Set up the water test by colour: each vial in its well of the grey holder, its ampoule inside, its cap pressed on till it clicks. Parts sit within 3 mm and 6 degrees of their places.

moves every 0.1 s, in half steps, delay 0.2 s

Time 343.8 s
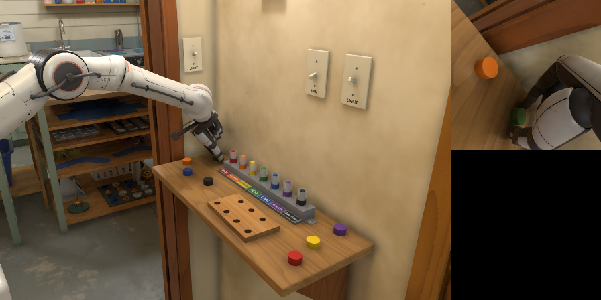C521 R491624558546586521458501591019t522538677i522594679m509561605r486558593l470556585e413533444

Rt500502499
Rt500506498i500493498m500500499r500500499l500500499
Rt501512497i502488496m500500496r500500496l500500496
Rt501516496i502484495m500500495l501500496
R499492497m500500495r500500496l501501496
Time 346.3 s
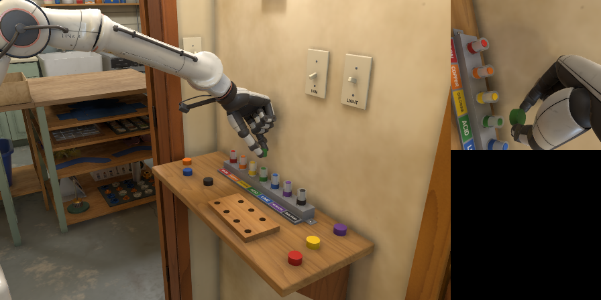C521 R526597500546586480541500591013t521541677i523587678m509563589r486560580l469559572e407508422

Rt503516496i502485495m500501500
R499500497
hold
hold
R501506498
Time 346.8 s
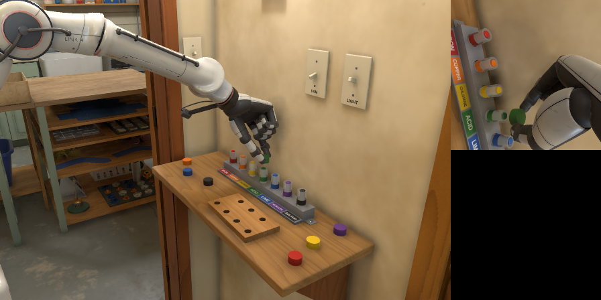C521 R527600498546586478543500590013t522541677i522587678m509564589r486560580l469559572e408509422

R501514498
R503520499
R502520501
R500520500
R498518499
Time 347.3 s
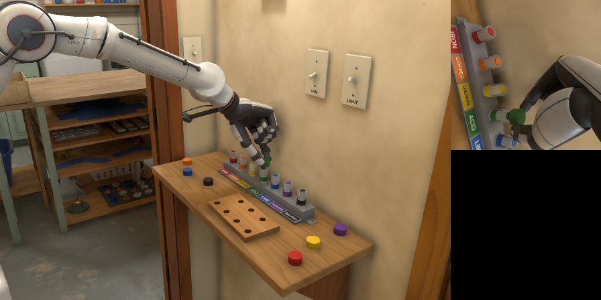C521 R528604498546586478543500590013t522541677i522587678m509564589r486560580l469559572e409510423

R499514497
R499510497
hold
hold
hold
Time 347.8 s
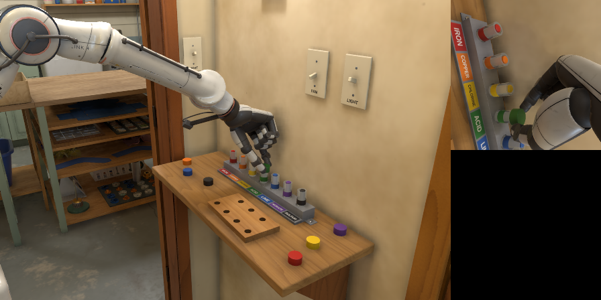C521 R528608499546586478543500590013t522541677i522587678m509564589r486560580l469559572e411512424

R498502499t501508498i501493498
Rt501500500i500499500
Rt500499500i500501500
Rt501498500i500501500
R499500497i500502500
R499494497t501498500i500503500
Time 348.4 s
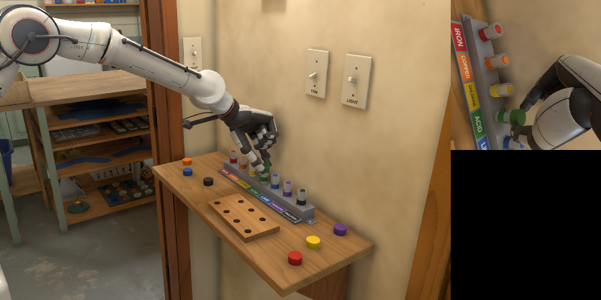C521 R528608499546586478543500590015t522540677i522588678m509564589r486560580l469559572e411512424

R499480497t500493500i500510500m500498506r500500504l501498503
R498468499t499492500i499511500m500499506r500498505l500498504
R491456507501504503500t499495500m500498511r501496506l501497508
R476452520504508506500m500499510r500498508l500499505
R450460540508512508500m499500508r500500506
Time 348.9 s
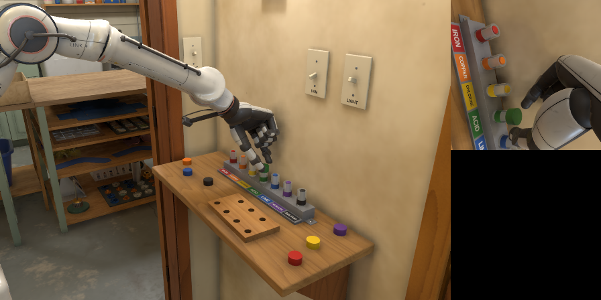C521 R528605499546586478543500590026t522533677i522598678m509563593r486560583l469558575e410511423

R429480554509514510500m499500503r500500506l501500502
R421498562512518514500m500500503r500500503l501500502
R422508564513520514500r500500503l501500502
R420512564513522514500l500500502
R421514562513522516500r500500501
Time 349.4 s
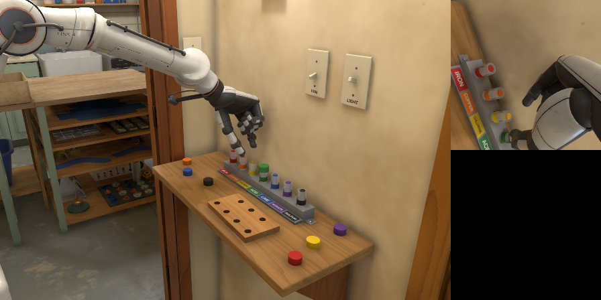C521 R513598510536591480553498585029t521531677i522602678m509561604r486557592l469556581e403507426

R421516562514522517500l501499502
R421516562516522518500
R421516562515522515500
R422518560513520514500
R419522561513520516500
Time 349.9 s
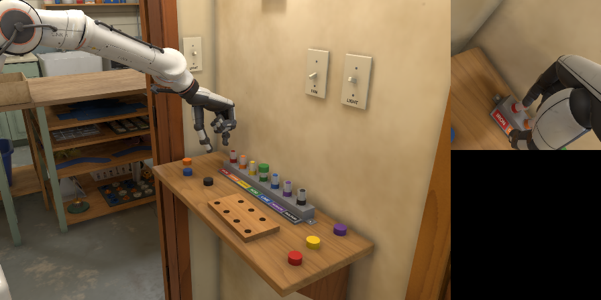C521 R491603529518598487570496571029t521531677i521602678m509561605r486557594l470556584e397508433

R425526557513518514500
R439534546510514511500
R453538532508510508500
R474532519506506507500
R489522506503504503500
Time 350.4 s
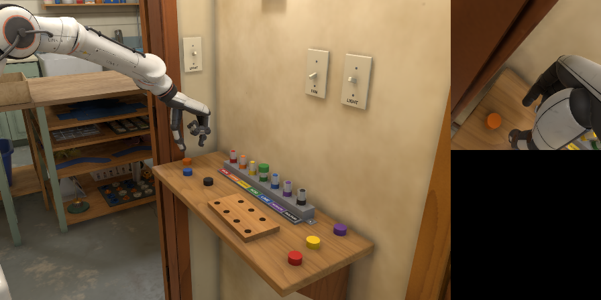C521 R470610546504600497582499557029t521531677i521602678m509561605r486557594l470555584e392512441

R498510499
hold
hold
hold
R499508497
R499520497
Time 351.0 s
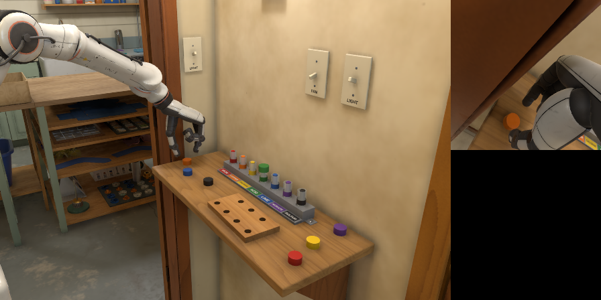C521 R466616549501600499584500554029t521531677i521602678m509561605r486557594l470555584e392514444

R499530497
R501530498502500501500
R502522496
R500512496
R499504497
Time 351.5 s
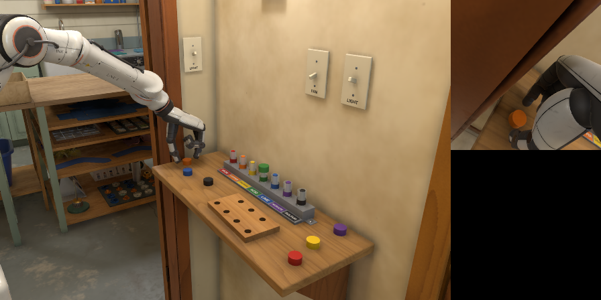C521 R466623549500600500584500554029t521531677i521602678m509561605r486557594l470555584e393516445

hold
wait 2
Rt500504500i500496500
Rt500506500i500493500
Rt500506500
Rt500505500i500493500
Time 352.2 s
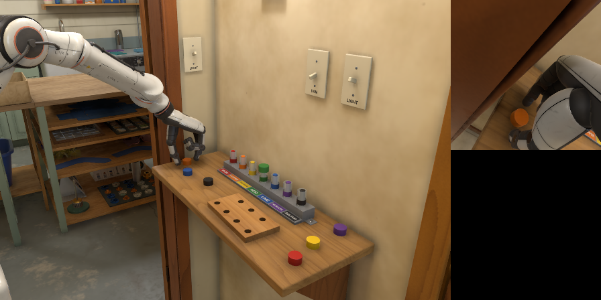C521 R466624549500600500584500554028t521532677i522601679m509561605r486557594l470555584e393517445

Rt500505500i500493500
Rt500505500i500493500
Rt500505500i501493500
Rt500501499i500496499
Rt500506498i501492497m500500498r500500498l500500499
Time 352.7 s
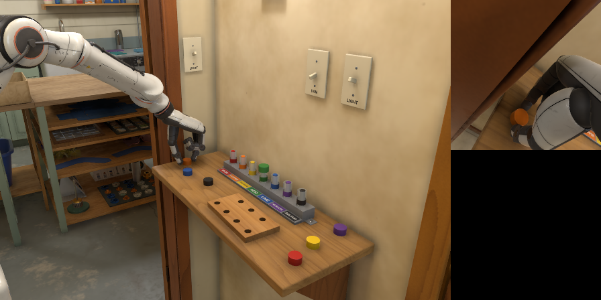C521 R466624549501600500584500554014t522541677i522591679m509561605r486557594l470555584e393517445

Rt501513497i502487496m500499495r500500496l500500496
R500496496t501517496i502485496r500500496l501501496
R500486496i502486496m500500495r500500496l501501496
R504470495t501516496i502485496m500500495r500500496l501501496
R521452483r500500496
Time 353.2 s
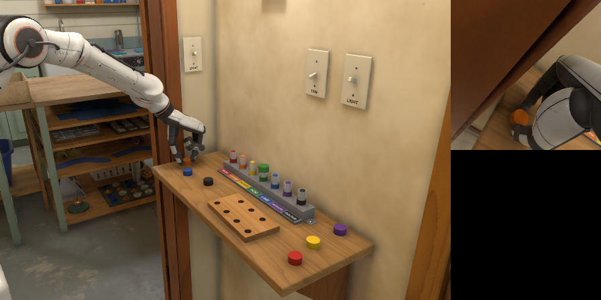C521 R466624549500600500584500554012t521541677i522588678m509561601r486557590l470556581e393516445

R540442467m500500496r500501496l500501497
R557444453500504500500i502485495m500500496r500501496l500501497
R567452446500508500500
R574458440500514500500m500500496r499501496l500501497
R575462441500520500500
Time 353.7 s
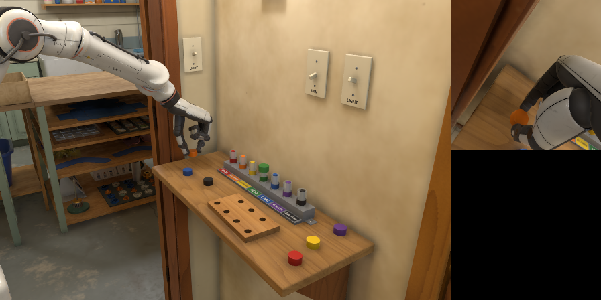C521 R474612543501600500585499553012t521541677i522587678m510561595r486558584l470558576e394512440

R569468447500526500500t502516496m500501497r499501497l500501498
R559472458498532499500m500502498r500502498l500501499
R550476469498536499500
R540478478498536499500
R532482486498534499500
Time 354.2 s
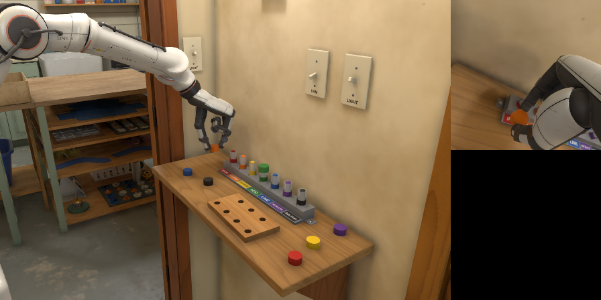C521 R493603529500600500594500534012t521541677i522587678m510562590r486559580l469559573e400511435

R531482489499534497500
R528484490499534497500
R528486490498536499500
R530488491498536499500
R532492487498532499500
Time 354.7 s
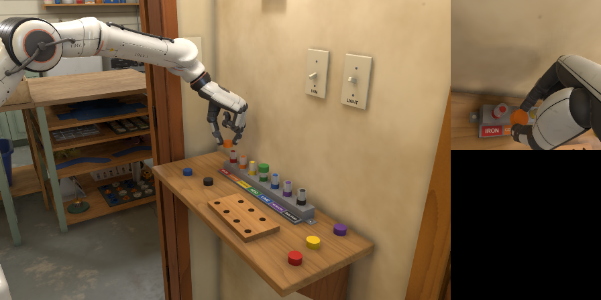C521 R502598525500600500600500505013t521541677i522587678m510563589r486560580l469559572e404518440

R533500484498528499500
R533510484498524499500
R523516488498514499500
R509518493500506500500
R502510494
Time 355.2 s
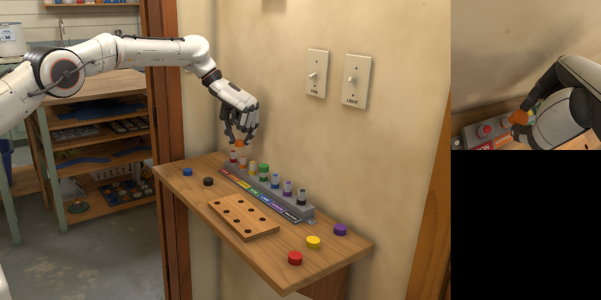C521 R512597521500600500596500473013t521541677i522587678m510563589r486560580l469559572e411534446

hold
hold
hold
R499506497
R499514497
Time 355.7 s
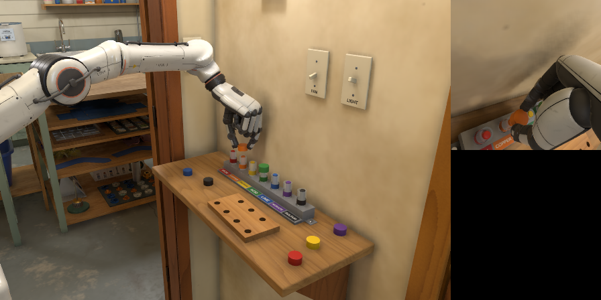C521 R513600520500600500596500470013t521541677i522587678m510563589r486560580l469559572e412536447

R502520496
R502520496
R502520496
R500518496
R500514496
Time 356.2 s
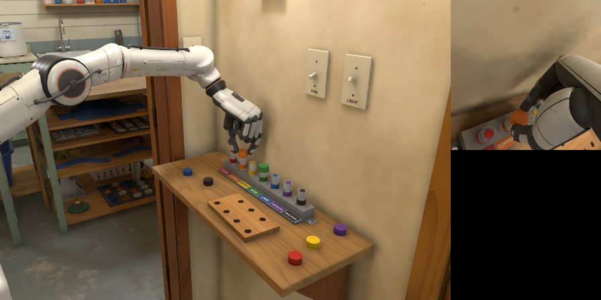C521 R514605520500600500596500470013t521541677i522587678m510563589r486560580l469559572e412537447

R499508497
hold
hold
hold
R499502497t501508498i501493498
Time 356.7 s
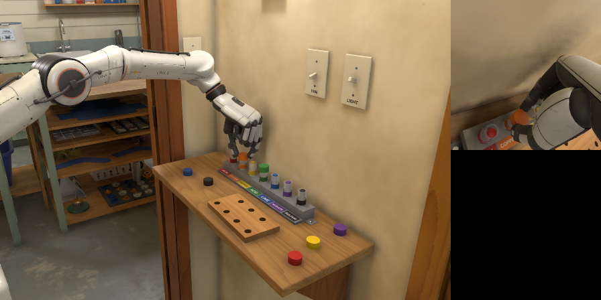C521 R514608520500600500596500470013t521541677i522587678m510563589r486560579l469559572e412537447

Rt500500501i500499500
Rt500499500i500501500
Rt500499500i500501500
R499498497t500499499i500502499
R499492497t500498500i499503500
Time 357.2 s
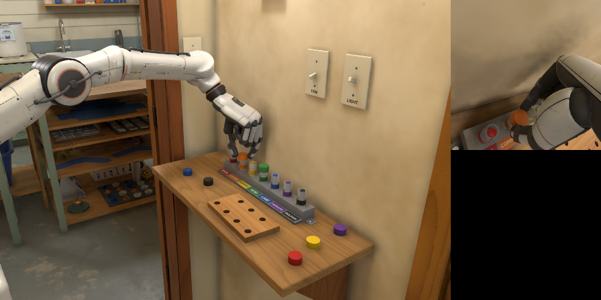C521 R514608520500600500596500470016t521539677i522589678m510563589r486560579l469559572e412537447

R499480497t500492500i499511500m500501504r500500504l501497503
R497470497t500492500i499511500m500499506r500498505l501497505
R488458493t500495500i500508500m499499511r500498510l501497508
R474456489l501499506
R456474481m499500504
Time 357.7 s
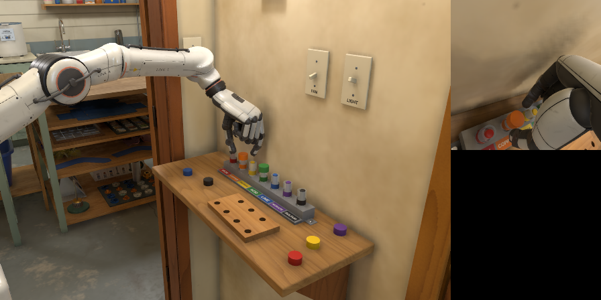C521 R513604520500600500596500470029t521531677i521600678m510563594r486559584l469557576e412536447

R439500474m500500503r500500503l500500502
R429520472m500499505r500500503l500500503
R420536468m500500503
R423550467m500500503r500499502l501500502
R436556472
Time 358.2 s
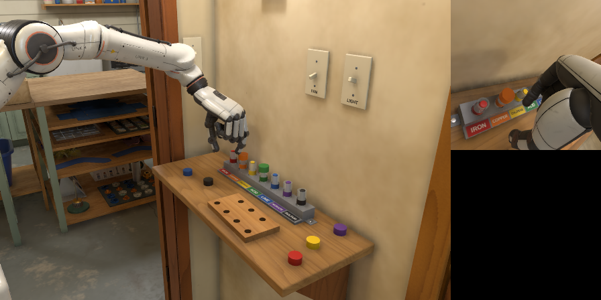C521 R501601515500600500596500471029t521531677i521602678m509562603r486558592l469556582e403519441

R457550479497500501500
R478538491
R491522496
R497510497
hold
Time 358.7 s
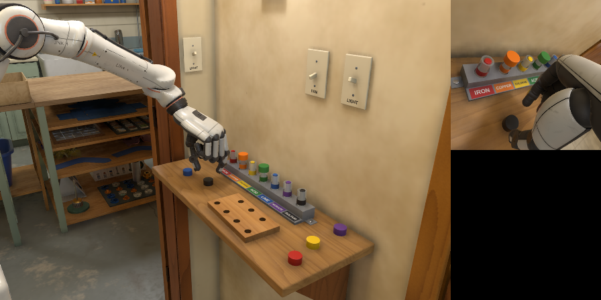C521 R486615510501600500596499471029t521531677i521602678m509561605r486557594l470556584e396511437

hold
R500508496
R499520497
R501530498
R501530498
R499524497
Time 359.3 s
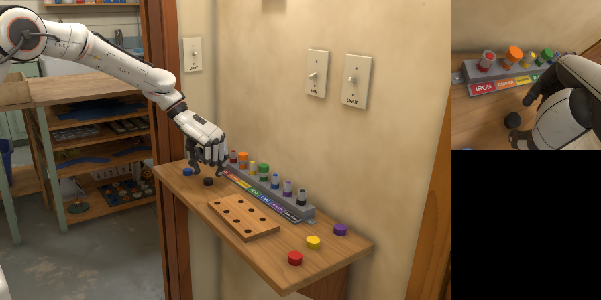C521 R486619509500600499596500471029t521531677i521602678m509561605r486557594l470556584e397512438

R499512497
hold
R499500497
hold
hold
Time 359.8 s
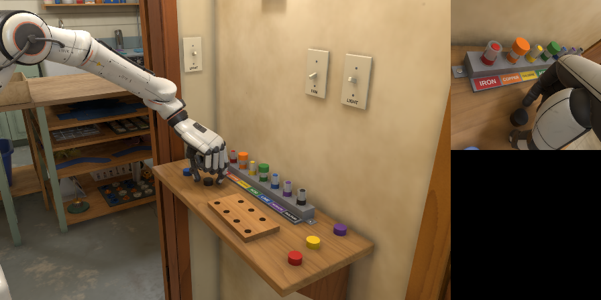C521 R486624510500600499596500471029t521531677i521602678m509561605r486557594l470556584e398514440

Rt500504500i500497500
Rt500507500i500494500
hold
Rt500506500i500494500
Rt500505500i500494500
Rt500505500i500494500
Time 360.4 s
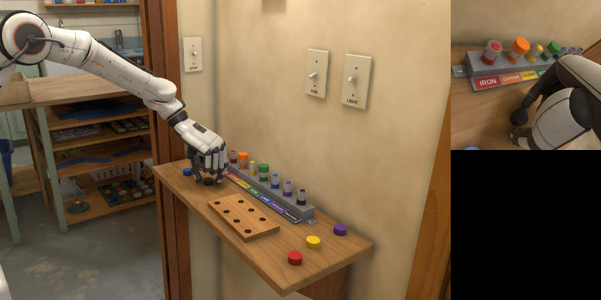C521 R486624510500600499596500471021t521537677i522597678m509561605r486557594l470556584e398514440

Rt500505500i500494500
Rt500502500i500497500
Rt500506498i500494498m500500499r500500499
Rt501511496i502488496m500500496r500500496l500500497
R501496498t501516495i502485495m500499495l501500496
R501484498m500500495r500500496l501501496
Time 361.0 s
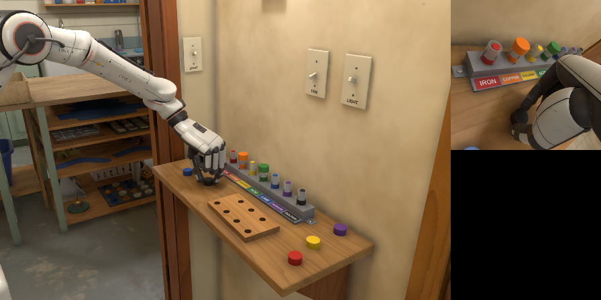C521 R486624510500600499596500471012t521542677i522590678m509562605r486557593l470556584e398514440

R504470495m500500495r500500496l501501496
R519452482m500500495r500500496
R538442466m500500496r499501496l500501497
R558444455m500500496r499501496l500501497
R570452448m500500496r500501496l500501497
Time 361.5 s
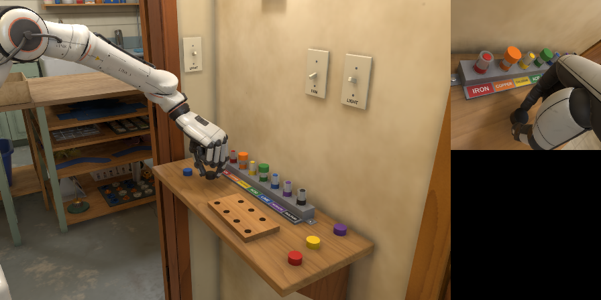C521 R488618508500600499596499471011t521543676i522589678m509562597r487557587l470557578e398512438

R577462442m500500496r500501496l500501497
R578468440m500501496l500501497
R579472438
R579472438m500502498r499502499l500501499
R578472440
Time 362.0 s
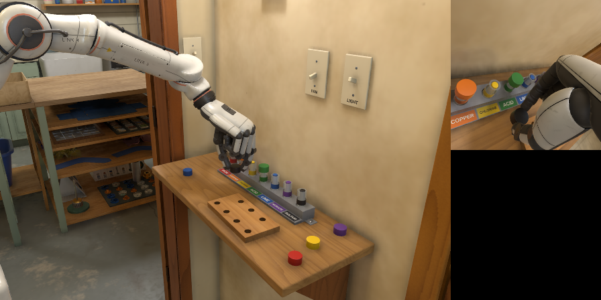C521 R509606493500600499596500471011t521543676i522589678m510562590r486558581l469559573e404510430

R580470441
R578472440r500502499
R579474438
R581476439
R575484443
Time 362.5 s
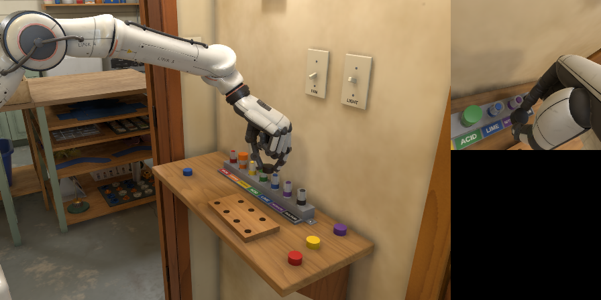C521 R528599478499600499596500471012t521543676i522589678m510564589r486560580l469560573e413514425

R565498450
R552510461
R529518478
R511516490
R501508498
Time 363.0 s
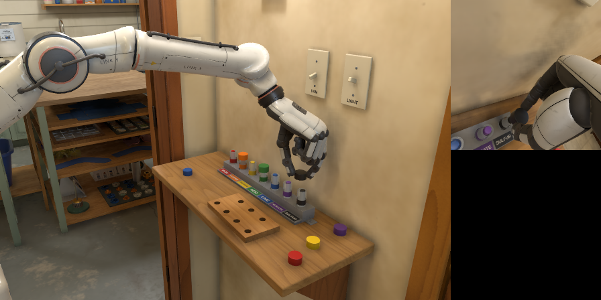C521 R549598463499600499596500471012t521543676i522589678m510564589r486561580l469560572e424523421

hold
hold
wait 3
R497498501
hold
R497498501
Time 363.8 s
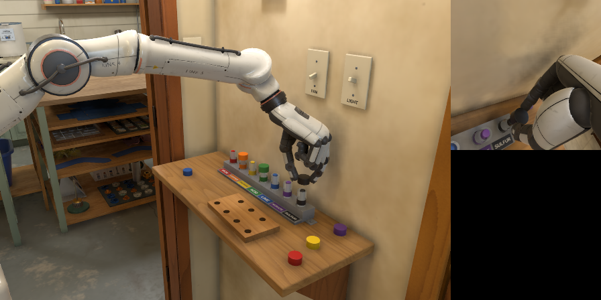C521 R549600463500600499596500471012t521543676i522589678m510564589r486561580l469560572e425524420

hold
hold
R496506498
R496514498
R498518499502500501500
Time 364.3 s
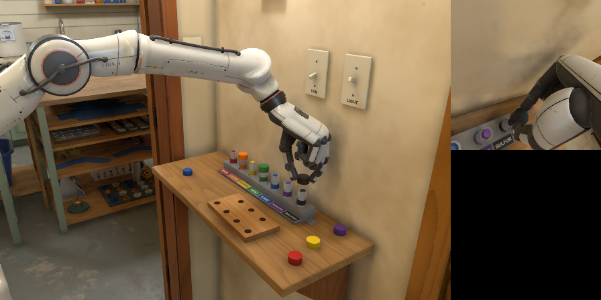C521 R549600463500600499596500471012t521543676i522589678m510564589r486561580l469560572e425524420

R498520499
R496522498
R496520498
R498514499
R499508497
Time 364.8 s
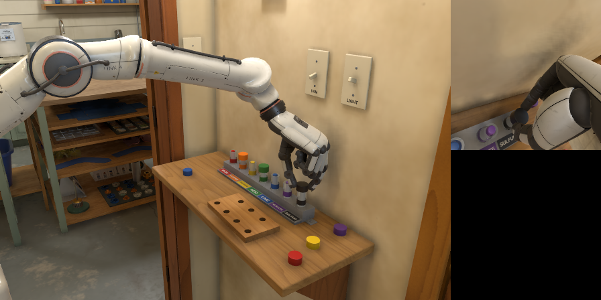C521 R549606463500600500596500471012t521543676i522589678m510564589r486561580l469560572e425525421

R498504499
R498500499
hold
hold
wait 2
R499500497
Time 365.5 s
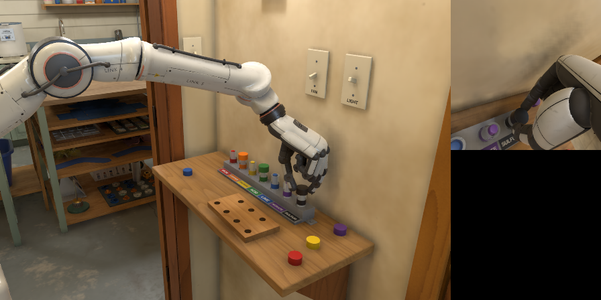C521 R549608463500600500596500471012t521543676i522589678m510564589r486561580l469560572e425525421

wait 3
R498502499t501508498i501493498
Rt500499500i500499500
Ri500501500
Rt500499500i500502500
R498498499t500499500i500502500
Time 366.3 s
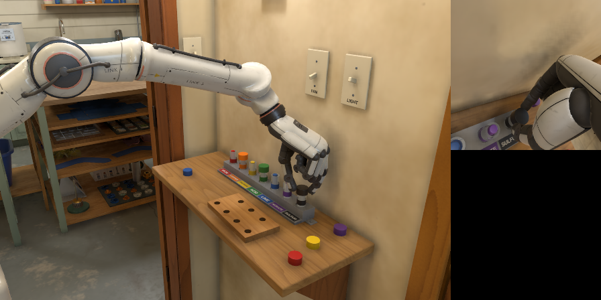C521 R549608463500600500596500471013t521542676i522590678m510564589r486561580l469560572e425526421

R498492499t500497500i500503500
R498482499t500491500i500508500m500499506r500497504l501497503
R497472497i500508500r500496505l500498504
R498460488503504499500m499499508r500498509l501497508
R500454476505508498500m499500509r500499506l500499505
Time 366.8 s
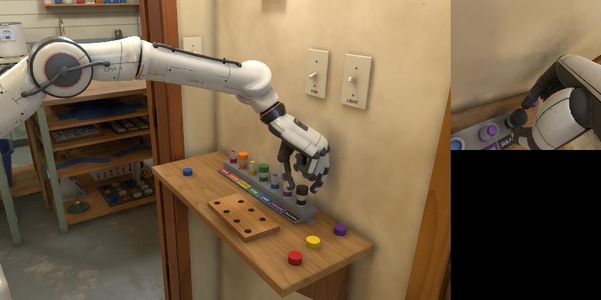C521 R549606463500600500596500471023t521536676i522597678m510563592r486559582l469558574e425525421

R500470450509512495500m499500508
R500494424511518494500m500500503r500500503l501500502
R510518417514522493500m500500503r500500503l501500502
R526530429515524491500r500500503l501500502
R550542450515524491500m500500503r500500503l500500503
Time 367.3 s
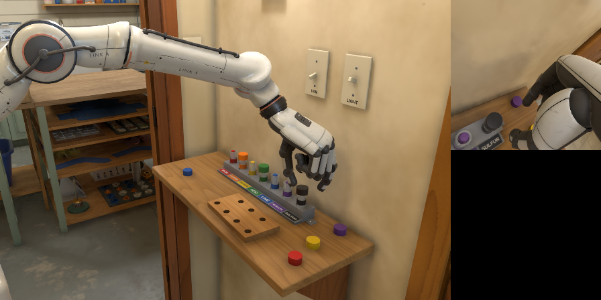C521 R550600451504600507591499460028t521532676i522601678m509562602r486557590l469556581e422518415

R567546470515522491500m500500502
R564548484512518492500
R548542490509514495500
R526530496504510495500
R511520500502506494500
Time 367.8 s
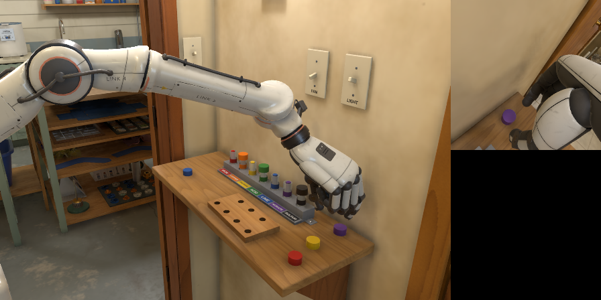C521 R565612441513597519582500443028t521532676i522601678m509562605r486557594l469556584e430526411

R502510501502502496500
hold
hold
hold
hold
hold
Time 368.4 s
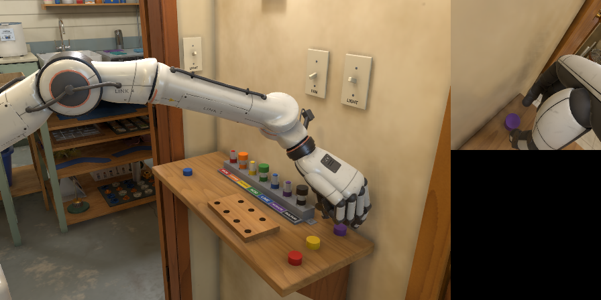C521 R568617440516597520580500439028t521532676i522601678m509562605r486557594l469556584e433531411

R497496501
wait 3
R499508502
R500520504
R502528505
R504528506
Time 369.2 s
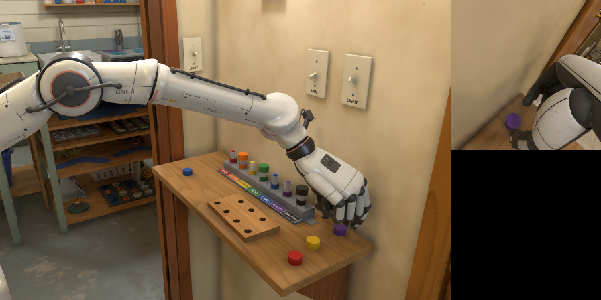C521 R568618441515597520580500439028t521532676i522601678m509562605r486557594l469556584e433531411

R502522505
R501514503
hold
R498500499
hold
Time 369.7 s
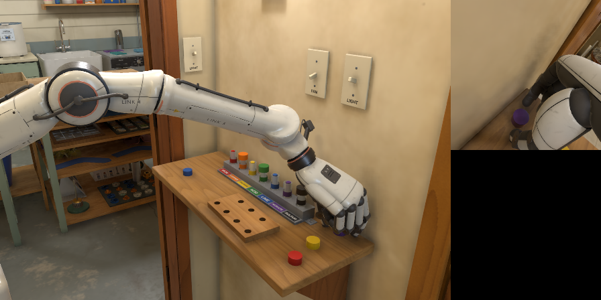C521 R569624442516597520580500440028t521532676i522601678m509562605r486557594l469556584e435536413

hold
Rt501502500i500498500
Rt501505500i500496500
hold
Rt500504500i500496500
Rt499503500i499496500
Rt499503500i499496500
Rt500503500i500495500
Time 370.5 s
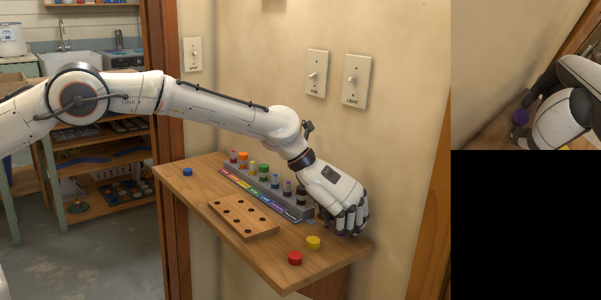C521 R569624442516597520580500439021t522537676i522598678m509562605r486557594l469556584e435536413

Rt500503500i500495500
Rt500504500i500495500
Ri500495500
Rt500499500i500498500
Rt501505499i501493498m500500499r500500499l501500499
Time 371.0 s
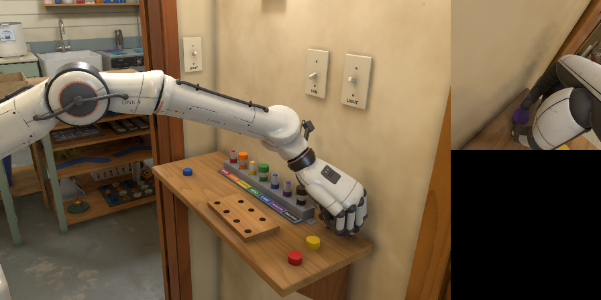C521 R569624442516597520580500439015t521541676i522592678m509562605r486557594l469556584e435536413

Rt501511497i501489496m500499495r500500496l501501496
Rt502516496i502486496
R498496499m500500495r500500496l501501496
R497484501500498500500t501515496m500500495r500500496l501501497
R497468503500496500500i502486496r500500496l501501497
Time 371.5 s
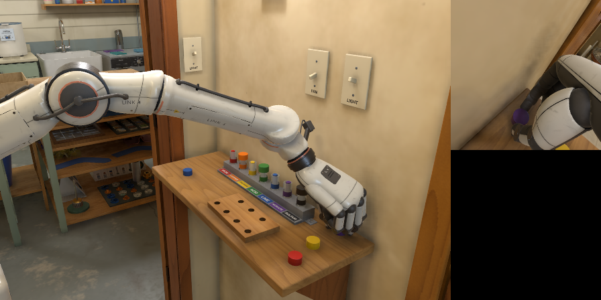C521 R569624442516597520580500439012t522542676i522589678m509561601r486557590l470557581e435536413

R486442512500486500500m500500496r500501496l500501497
R474426526500478500500m500500496r500501496l500500497
R462416542500474500500m500500496r500501496l500500497
R451426553500474500500m500500496r499501496l500501497
R445436561500476500500m500501496l500501497
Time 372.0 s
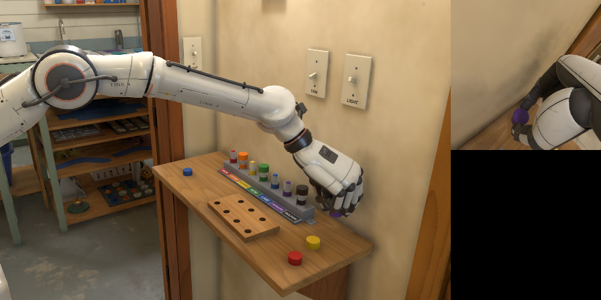C521 R565611447513597522586499450011t521543676i522589678m509562594r486558584l470558576e431528411

R438444567500478500500r499502498
R434456572501484503500
R436470573501488503500m500501499r500502499
R444492565502492501500
R455514548500496500500
